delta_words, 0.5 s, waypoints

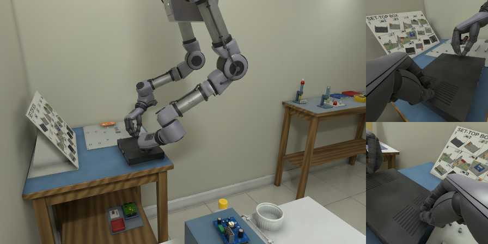R -236 509 1212, 12 93 -36, -73 -16 -66, 0, tips 15 39 125, 21 51 125, 5 51 126, -11 40 66, -27 37 59. L -151 506 1034, -12 86 49, 96 23 -17, 0, tips 15 -40 125, 21 -51 126, 5 -51 126, -11 -40 66, -27 -38 60. Base. Camera 566, 0 34 94, 100 -1 0

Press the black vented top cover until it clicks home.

R right 1 down 13 tipaway 0t501517494i499492497m500493496r500500497l500500497 L left 1 down 15 away 3 tipnear 1 cw 3t501488496i500506498m500506498r500500495l500500497 B500500500
